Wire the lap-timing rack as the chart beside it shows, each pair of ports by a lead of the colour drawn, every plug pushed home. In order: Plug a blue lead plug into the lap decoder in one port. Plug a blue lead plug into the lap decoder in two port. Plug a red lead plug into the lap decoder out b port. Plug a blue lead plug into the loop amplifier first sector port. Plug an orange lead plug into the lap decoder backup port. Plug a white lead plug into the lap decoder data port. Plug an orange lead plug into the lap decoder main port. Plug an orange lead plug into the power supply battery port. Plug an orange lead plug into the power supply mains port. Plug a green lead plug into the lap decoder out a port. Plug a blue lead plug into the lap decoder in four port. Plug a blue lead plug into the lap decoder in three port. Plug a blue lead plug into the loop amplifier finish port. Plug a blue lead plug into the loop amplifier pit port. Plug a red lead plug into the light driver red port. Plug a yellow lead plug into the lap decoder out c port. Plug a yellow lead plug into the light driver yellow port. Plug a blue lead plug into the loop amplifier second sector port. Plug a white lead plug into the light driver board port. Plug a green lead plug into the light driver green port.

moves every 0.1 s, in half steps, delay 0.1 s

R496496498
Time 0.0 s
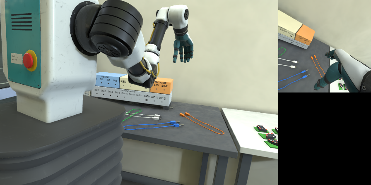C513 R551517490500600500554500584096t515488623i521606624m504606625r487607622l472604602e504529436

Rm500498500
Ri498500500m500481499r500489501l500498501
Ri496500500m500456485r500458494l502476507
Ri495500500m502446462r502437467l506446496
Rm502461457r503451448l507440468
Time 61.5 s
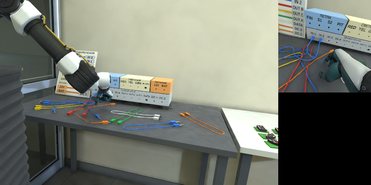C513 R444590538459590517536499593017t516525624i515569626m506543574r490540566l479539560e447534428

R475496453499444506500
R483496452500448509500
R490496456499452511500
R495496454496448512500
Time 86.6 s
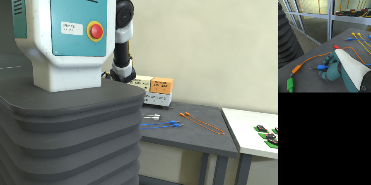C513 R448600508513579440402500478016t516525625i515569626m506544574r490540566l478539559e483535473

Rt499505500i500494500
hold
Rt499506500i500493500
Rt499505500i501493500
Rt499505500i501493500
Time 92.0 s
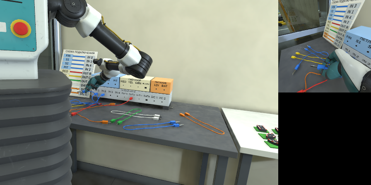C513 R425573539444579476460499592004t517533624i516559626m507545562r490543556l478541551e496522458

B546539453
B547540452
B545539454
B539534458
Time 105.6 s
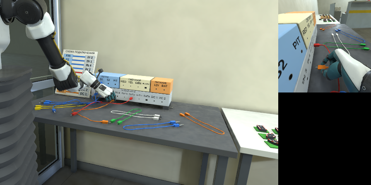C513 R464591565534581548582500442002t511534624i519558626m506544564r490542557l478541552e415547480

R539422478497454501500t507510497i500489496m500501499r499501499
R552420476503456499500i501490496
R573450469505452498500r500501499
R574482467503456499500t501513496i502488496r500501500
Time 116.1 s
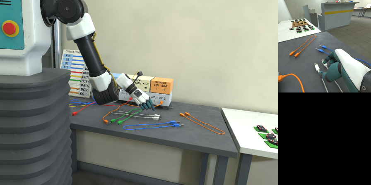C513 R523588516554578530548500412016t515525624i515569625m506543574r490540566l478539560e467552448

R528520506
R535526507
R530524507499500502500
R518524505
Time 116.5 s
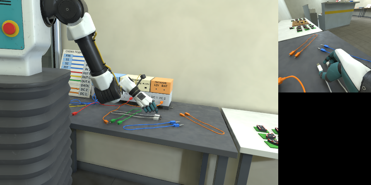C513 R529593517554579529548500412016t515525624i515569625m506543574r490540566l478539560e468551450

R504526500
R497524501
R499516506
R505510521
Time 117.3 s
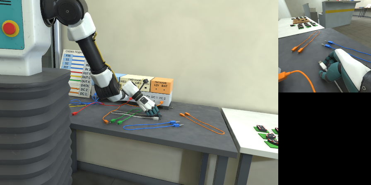C513 R533600523554579529548500412016t516525624i515569625m506543574r490540566l478539560e467548459

Rt499502500i500498500
R498498499t500506499i501493499m500500498r500500498l501501498
Rt500512497i501488497m500500497r500500497
Rt501517495i502484495m500500497r500500497l501500497
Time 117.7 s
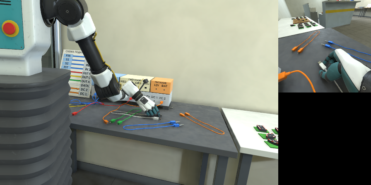C513 R533600523554579529548500412013t516527624i516567625m506543574r490540565l479539559e467548459

Rt500512497i501489497m500500497r500500497l500500498
Rt500504500i501496500m500500497r500500497l500500498
Rt500501500i500498500m500500497r500500497l500500498
Rt500503500i500496499m500500497r500500497l501501498
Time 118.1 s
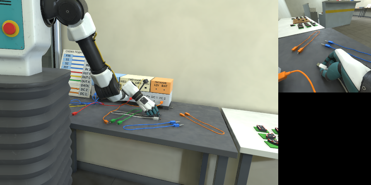C513 R533600523554579529548500412004t516533623i516561624m507543569r490540561l479540556e467548459

Rt500505499i500494498m500500497l501501498
Rm500500497r500501497l500501498
Rt500506499m500500497l500500498
Rm500501498l500501498
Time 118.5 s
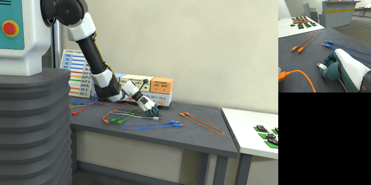C513 R533600523554579529548500412004t516533623i516561624m507543565r490541558l479541553e467548459

Rr500501499
Rm500501499l500501499
hold
R498492499500498500500t500508498i501491498m500501499r499502499
R495466504500488500500t501511497i502489497
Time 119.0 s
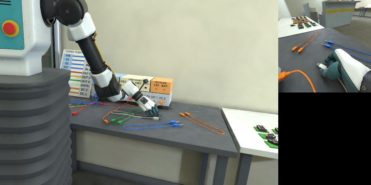C513 R533600523554579529548500412004t516533624i516561624m507544563r490542556l478542551e467548459

R491436509501474498500t500506498i501493498
R482434513501458498500
R472450519501450498500t501509497i501491497
R455452537501452498500t502511497i502490497
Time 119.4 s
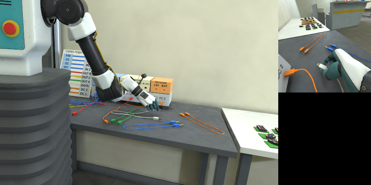C513 R531591525548579538562500422005t515533624i516561624m507545562r490543556l478542551e470550450

R443446556503454499500t501507498i501494498
R437454575500452500500
R445476582497446501500t501507498i501492498
R471512575495442502500t501506498i501493498
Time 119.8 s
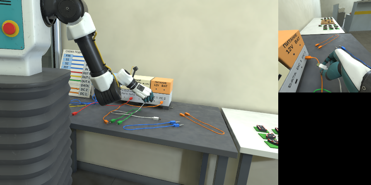C513 R521582535535578552583500444004t516534624i516561625m507545562r490543556l478542551e468551446

R497540560494444503500t501508497i501491497
R509534534496464503500t501511497i501489497
R506510510500486500500t501513496i502487496
Rt502515495i503485494
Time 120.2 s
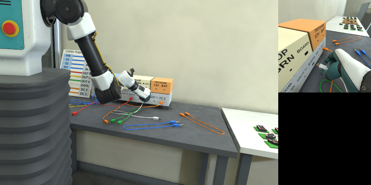C513 R516586550511581557598500481004t515534623i516561625m507545562r490543556l478542551e470551448

R497498496500500500500t501508498i501491497
Rt502505499i501494498
R500500504500504500500
R500502513500512500500t502507498
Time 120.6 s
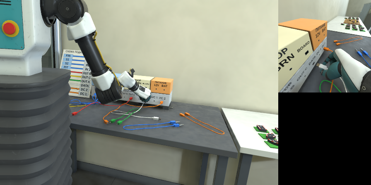C513 R516587550510581558599500483004t515534624i516560625m507545562r490543556l478542551e470551448

R499502520497514501500t501508498i501493498
R498498517
R500496513
R501496507
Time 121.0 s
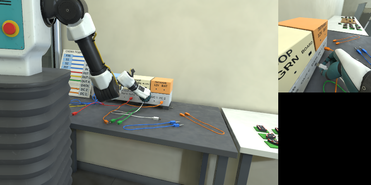C513 R517587553514582556597500476004t516534624i516561625m507545562r490543556l478542551e467550454

R502496505501504498500
R502498505500510500500
R501496507500512500500
Rt502508498i501491498
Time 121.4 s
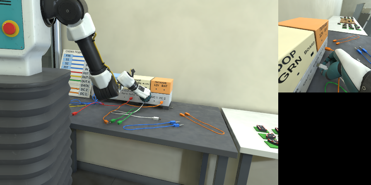C513 R517588555516582555596500473004t515534624i516561625m507545562r490543556l478542551e466549457

Rt502510497i501489497
Rt503512496i502487496
Rt503515495i502485494
R497496501500504500500t504522491i504478490m500500501
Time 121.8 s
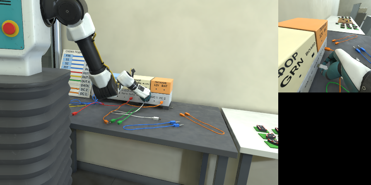C513 R518588555518582555595500470003t515534624i516560625m507545562r490543556l478542551e465549459

R496496503500510500500t505528487i506473486
R495496504500514500500t505529487
R497496510500516500500i506472487
R500494513501518498500
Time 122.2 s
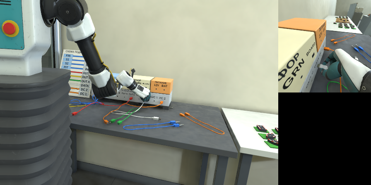C513 R517588555521582553593500464002t515535623i516560624m507545563r490543556l478542551e463549461

R500494516503518499500
R500496516502514501500
R501496519500508500500
R502496522501504498500
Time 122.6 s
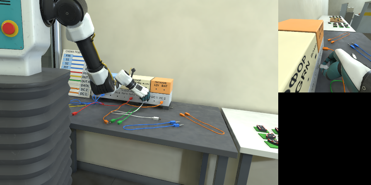C513 R518587557527582551588500453001t513536623i516560625m507545563r490543556l478542551e460546468

R502496522503504499500
R501496519502504501500t510526488i506470485m500500499
R500496513500504500500
R500496513t511526489
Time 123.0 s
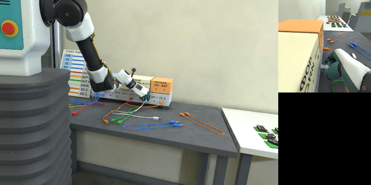C513 R518587559529582549586500449001t511537622i515561625m507545563r490543556l478542551e459544471

hold
R500496513503498499500
Rt512525489i506470486
R500496509t507515495i503483494
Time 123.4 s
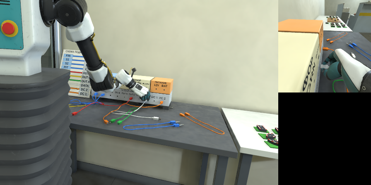C513 R518587559530582549586500448001t511537622i516561625m507545562r490543556l478542551e459544472

R498498504t500501500i500498500
R498498499t500498500i500502500
R498498499t500496500i500503500
Rt502491500i500506499m500500502r500499502l500499501
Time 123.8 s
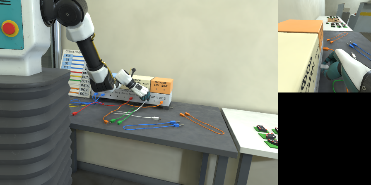C513 R518587559530582550586500449003t510536623i515564626m507545562r490543556l478542551e459545471

Rt503490501i500506499m500500504r500498504l500498504
Rt503493502i500503500m500499506r501497505l501497504
Rt503497501m499500506r500499506l501499505
Rt503497501m499500506
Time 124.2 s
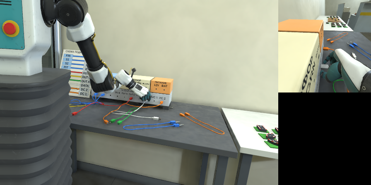C513 R518587559529582550586500449015t512527623i515570625m507545566r490541560l478540554e459545471

Rt504497501m500499505r500500504l500500503
R497492496m500499504r500500502
R493470478m500500502r500500502l500500502
R488442459500498500500t503498501r500500501
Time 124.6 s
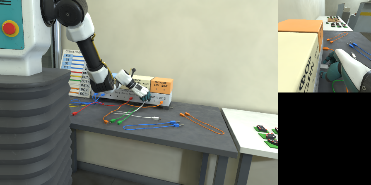C513 R518587558529582550586500449016t514525624i515569625m506543573r490540565l478539558e459545470

R486430445500494500500t501500500
R487432443500492500500t499501500
R493448446500492500500
R500466453500492500500
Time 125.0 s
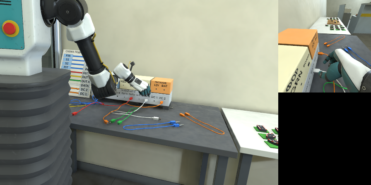C513 R516576550528582551588500452018t517524625i515569625m506544574r490540566l478539559e464549459

R508488459500490500500
R514504465501490498500
R511506479
R505502491
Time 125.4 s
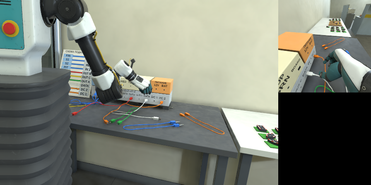C513 R517572540524581553591500458017t516525625i515569625m506544574r490540566l478539559e471550447

hold
hold
hold
B498498502
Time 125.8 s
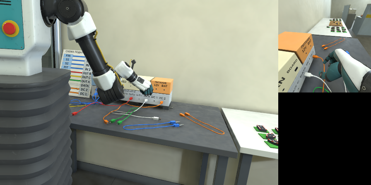C513 R518572539524581553591500459017t516525625i515569625m506544574r490540566l478539559e472550446

B495494505
R499496497 B491489509
B487483512
B483479515
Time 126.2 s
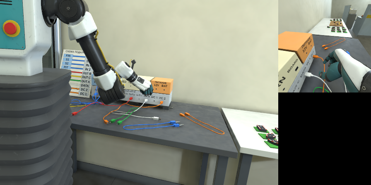C513 R518572540524581554592499460017t516525625i515569625m506544574r490540566l478539559e474550445

B480475519
B477472522
B475469524
B474467525
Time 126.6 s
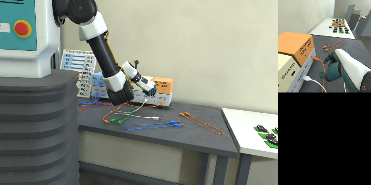C513 R523572538521581555594500465017t516525625i515569625m506544574r490540566l478539559e484550442

B473465526
B472464527
B472464527
B473466526
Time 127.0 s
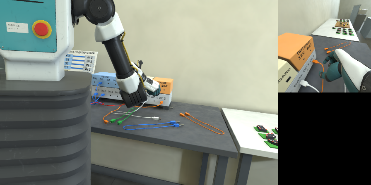C513 R529572537516581556596500472017t516525625i515569625m506544574r490540566l478539559e497550438

B474467525
B476469523
B479473521
B482477518
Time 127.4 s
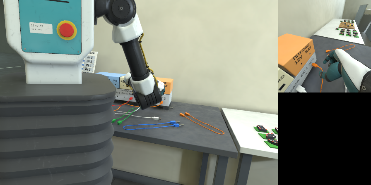C513 R535572537512581557598500480017t516525625i515569625m506544574r490540566l478539559e511550436

R495498502500500500500 B484481515
B488485512
R497496501 B492490508
B496495503
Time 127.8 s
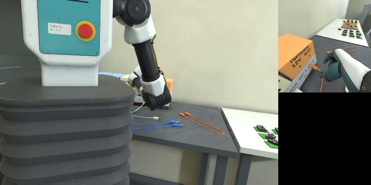C513 R538572537509581558599500484017t516525625i515569625m506544574r490540566l478539559e518550435

B497497502
B494496504
B488492509
B482487513
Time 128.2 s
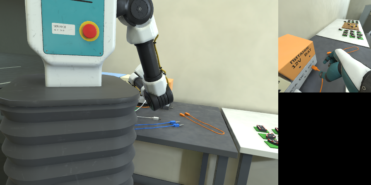C513 R539572537509581558599500485017t516525625i515569625m506544574r490540566l478539559e521550435

B477483516
B472480520
B469477523
B466475525
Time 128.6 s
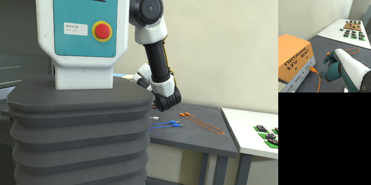C513 R542572534506581558599500490017t516525625i515569625m506544574r490540566l478539559e529550431

B463473527
B462472528
B462471528
B462472527
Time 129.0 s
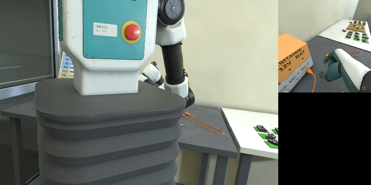C513 R546572531501581559600500498017t516525625i515569625m506544574r490540566l478539559e541550427

B462472527
B465475525
B468477523
B473480520
